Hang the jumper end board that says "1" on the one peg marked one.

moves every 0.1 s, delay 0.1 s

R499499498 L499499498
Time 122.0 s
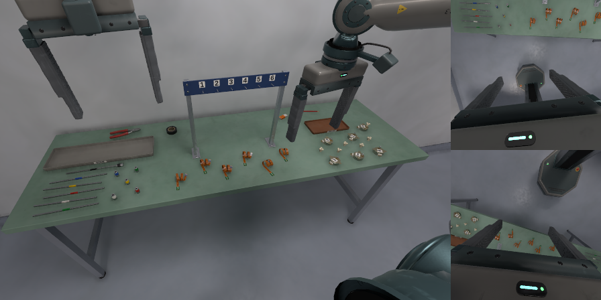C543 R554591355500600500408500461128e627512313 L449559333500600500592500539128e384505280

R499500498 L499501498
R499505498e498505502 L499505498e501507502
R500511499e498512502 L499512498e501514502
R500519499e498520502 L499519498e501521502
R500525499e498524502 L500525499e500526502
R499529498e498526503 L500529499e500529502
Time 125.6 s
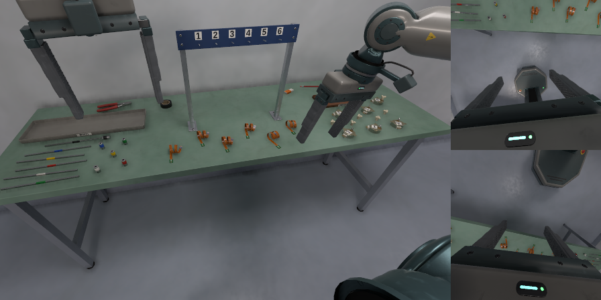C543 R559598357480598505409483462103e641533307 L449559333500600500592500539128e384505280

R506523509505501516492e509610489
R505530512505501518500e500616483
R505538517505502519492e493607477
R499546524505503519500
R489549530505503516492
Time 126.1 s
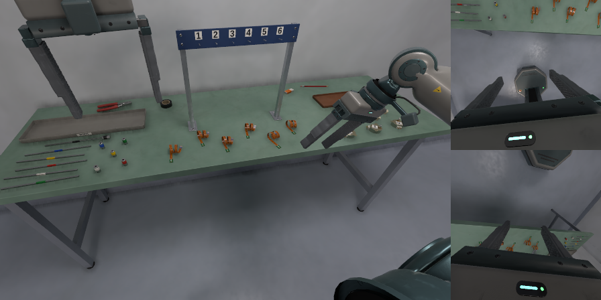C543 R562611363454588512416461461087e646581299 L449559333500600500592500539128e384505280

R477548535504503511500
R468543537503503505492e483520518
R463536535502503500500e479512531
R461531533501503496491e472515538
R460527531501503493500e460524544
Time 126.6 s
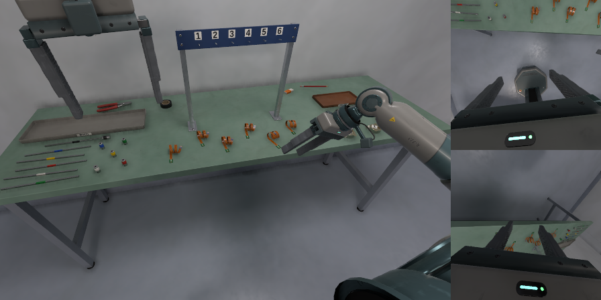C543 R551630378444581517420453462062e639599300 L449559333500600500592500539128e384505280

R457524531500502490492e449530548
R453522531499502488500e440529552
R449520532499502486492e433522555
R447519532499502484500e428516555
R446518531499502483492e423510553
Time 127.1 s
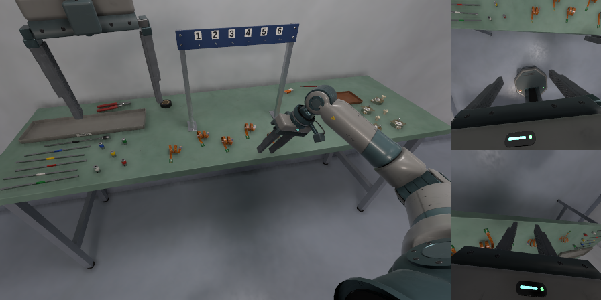C543 R531641392458589516413465465046e618610320 L449559333500600500592500539128e384505280

R446517530498502481500e419503551
R446515529498502481492e417495548
R449513527499502481500e423486542
R455511524499502483500e433478536
R464509519500502486500e446477528
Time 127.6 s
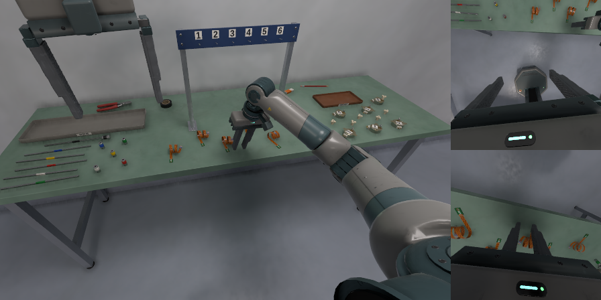C543 R509649404483598513406488468030e585611341 L449559333500600500592500539128e384505280

R474507515500502489500
R484504509
R492502504
R497500501501500499500
hold
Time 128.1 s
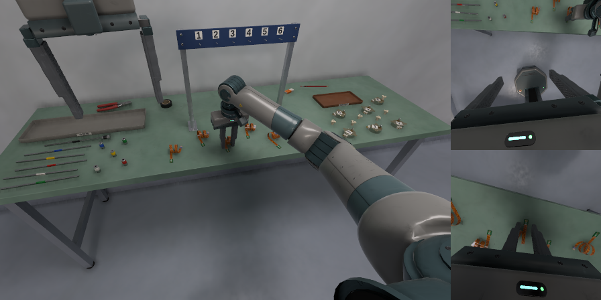C543 R500652410496599513405500470030e568604349 L450559333500600500592500539128e385505280

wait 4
R500498498
hold
R500498498
hold
hold
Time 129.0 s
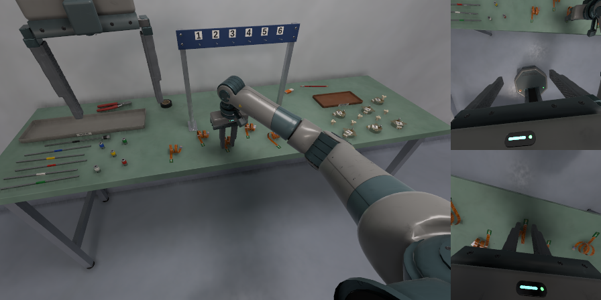C543 R499652409496599514405500470030e568604349 L450559333500600500592500539128e385505280

R500504499
R501509499500500500491
R501513499
R500513499500499500500
R500510499
R499507498
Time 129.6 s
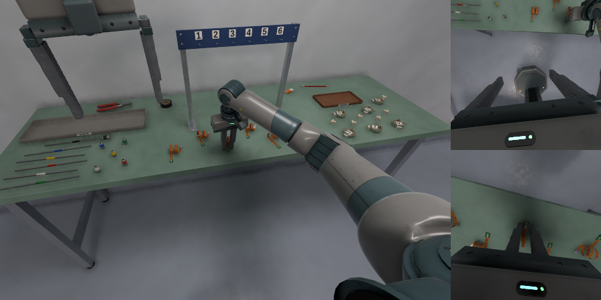C543 R500656410496599513405500469021e568606348 L450559333500600500592500539128e385505280

R500504499
R500502499
R500502499500500500479
hold
hold
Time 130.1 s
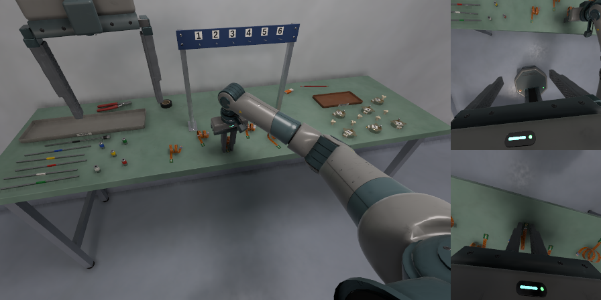C543 R500658410496599513405500469014e568606348 L450559333500600500592500539128e385505280

hold
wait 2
R500496499501502500500
R500489499503505501500
R500476499505509503500
R500463498507513504500e506496501
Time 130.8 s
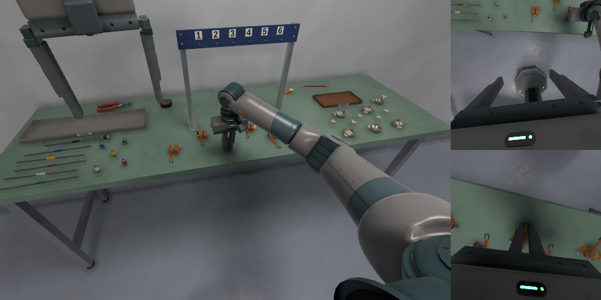C543 R500656409496599515404500472013e568606348 L450559333500600500592500539128e385505280

R500448498509519506500
R500438499511523508500e511482506
R499431499512526511500e516472509
R500429499512527512500e517466510
R500431498512528514500e517465509
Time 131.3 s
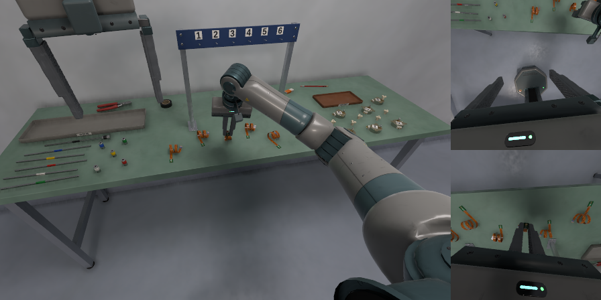C543 R500633410492594532400491502013e574601350 L450559333500600500592500539128e385505280

R500433498512528515500e515463509
R499436498511528517500e513467507
R499438499511527519500e510469506
R499441499511527520500e510474504
R499445499511526521500e507473504
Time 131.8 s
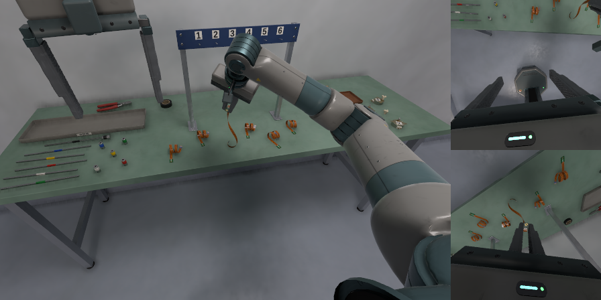C543 R500605410488584552414464537013e581586353 L450559333500600500592500539128e385505280

R498448498510525522500e506477503
R498451498509525523500e501483503
R495455497509524524500e500483503
R494458498509524525500e499486503
R492461497509523527500e501485502
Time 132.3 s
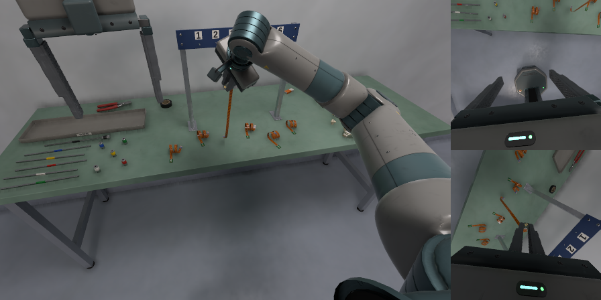C543 R499584409484571569450434556013e583577354 L450559333500600500592500539128e384505280

R491464497508521528500e498489502
R489468499508520529500e498489502
R487473502507519530500e491497503
R485477508507519531500e487506503
R484481512506518532500e484507503
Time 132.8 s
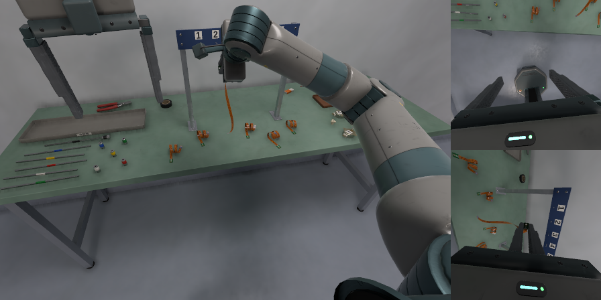C543 R494570410482555581501417556013e583571355 L449558333500600500592500539128e384505280

R482484517506517532500e486509502
R481488521505516533500e484514502
R480493524505515534500
R480496526504514535500
R480498528504514536500e482520500
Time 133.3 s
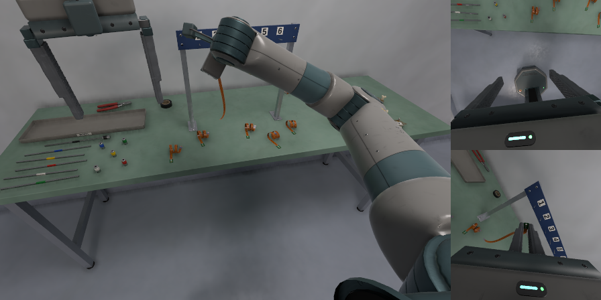C543 R487565419480540589553427544013e576576356 L449559333500600500592500539128e384505280

R481498527503513536500e494490503
R482498525502512537500e505462505
R485497523501510537500e511444505
R489498518499509535500e510444503
R493499514498507532500e506449502
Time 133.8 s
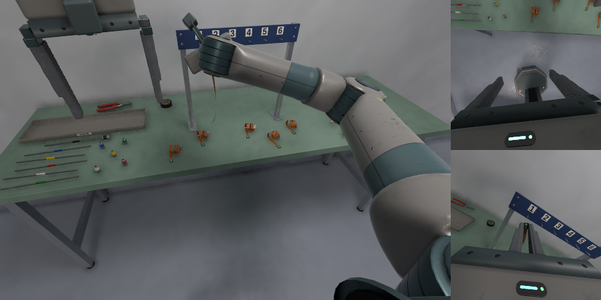C543 R479565430480526595590466529013e574571358 L450559333500600500592500539128e385505280

R496500511497506527500e501461501 Le500502501
R497501510497505522500e499473500
R498500511498503514500e496486501
R498500511
R497499510
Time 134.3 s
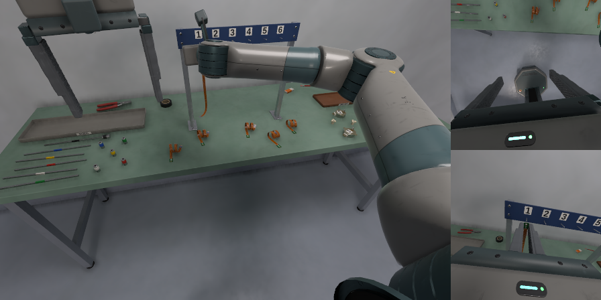C543 R477565436479521595598499522013e575555358 L450558333500600500592500539128e385505279

R498501507
R498500504
hold
hold
hold
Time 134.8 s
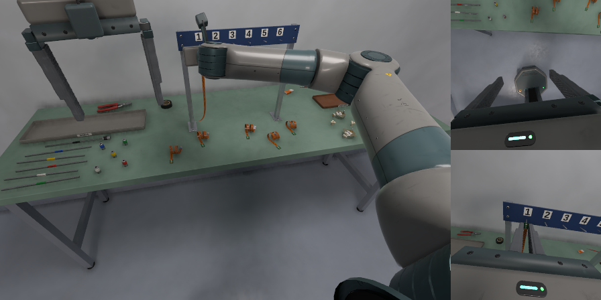C543 R476567439479522595598500522013e574556358 L450560333500600500592500539128e384505280

hold
hold
hold
Re498491500
hold
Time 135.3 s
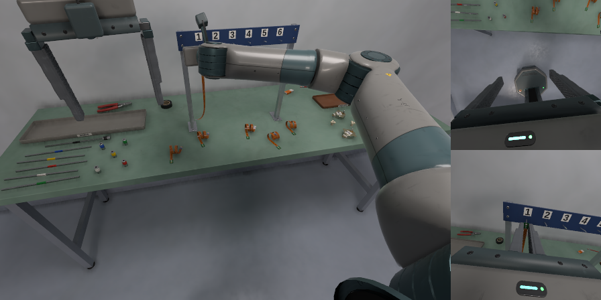C543 R476567439479521595598500522013e574556358 L450560333500600500592500539128e384505280

hold
hold
hold
hold
hold
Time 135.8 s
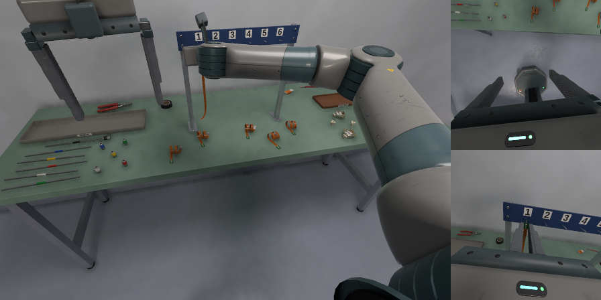C543 R476567439479521595598500522013e574554358 L450560333500600500592500539128e384505280

hold
hold
hold
hold
hold
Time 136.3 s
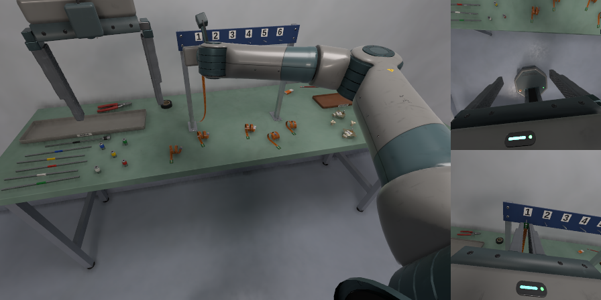C543 R476567439479521595598500522013e574554358 L450560333500600500592500539128e384505280

hold
hold
hold
hold
hold
